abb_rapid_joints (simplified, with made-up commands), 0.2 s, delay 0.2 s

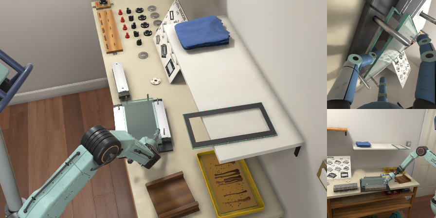R joints -31 51 93 96 39 -143, 451 479 48, 5 80 -60, 4 60 80, 99, tips 0 -9 146, 69 44 147, -69 44 147. Torso joints 284. Base. Camera 320 -660 1491, 13 67 -73, 97 -23 -3
MoveAbsJ [-30.6,50.9,93.0,96.1,38.6,-142.6], v10, fine, tool0;
g_MoveTo 98.8;
Set_thumb [0.0,-8.8,145.8];
Set_index [68.7,43.9,147.4];
Set_middle [-68.8,44.2,147.0];
Set_torso [284.0];
Set_base [0.0,0.0,0.0];

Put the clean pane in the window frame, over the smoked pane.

MoveAbsJ [-27.2,48.7,97.9,95.7,40.5,-145.9], v150, fine, tool0;
g_MoveTo 99.0;
Set_thumb [0.0,-7.9,147.5];
Set_index [69.1,44.0,147.2];
Set_middle [-68.8,44.0,147.2];
Set_base [-0.1,-0.1,0.0];
